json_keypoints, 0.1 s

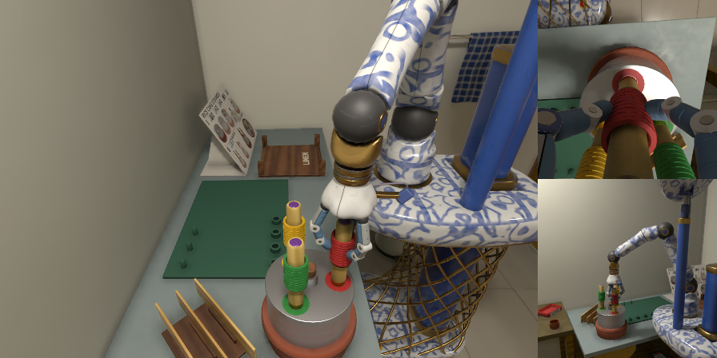R 294 358 273, 1 -1 -100, 55 83 0, 35, tips 0 -23 145, 21 14 145, -23 14 145. Camera 396 782 692, 6 -84 -54, -100 -4 -5
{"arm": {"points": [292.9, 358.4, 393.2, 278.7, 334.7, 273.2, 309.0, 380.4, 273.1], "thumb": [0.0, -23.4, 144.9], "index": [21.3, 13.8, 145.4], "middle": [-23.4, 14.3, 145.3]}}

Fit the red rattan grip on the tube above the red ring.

{"arm": {"points": [291.9, 357.6, 382.9, 281.7, 339.9, 262.9, 303.9, 373.5, 262.9], "thumb": [0.0, 5.5, 128.4], "index": [-16.4, -7.8, 118.3], "middle": [14.4, -7.4, 118.3]}}
